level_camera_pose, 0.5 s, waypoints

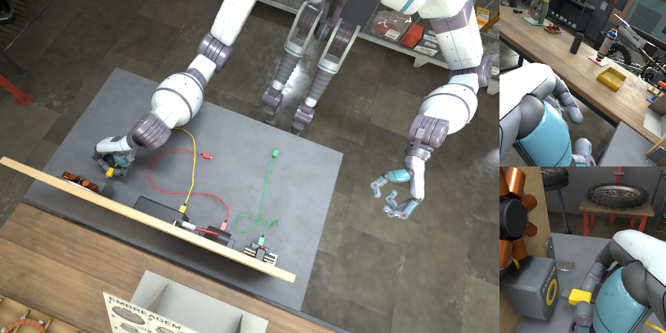R -392 885 285, -25 86 -45, -91 -4 42, 4, tips 26 40 133, 27 73 136, 9 56 78. L 448 746 163, -73 57 -37, -45 0 90, 12, tips 24 -36 134, 26 -81 135, 8 -54 93. Camera 935, 8 94 34, 100 -8 0
R402721321475586455409496542004t500500500i500500500m500500500 L612687291427557463455500590012t500500500i500500500m500500500

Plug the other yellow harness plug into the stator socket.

R401721319473585455409492540000t501509496i501492496 Lm500500501
